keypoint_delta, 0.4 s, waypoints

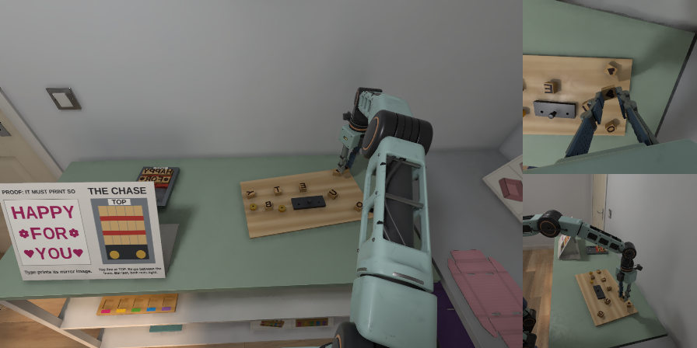R 319 663 708, 1 100 4, 88 -3 47, 29. Base. Camera 1567, 0 71 71, 100 0 0

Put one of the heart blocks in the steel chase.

R500500500506500503495500497 B504553500
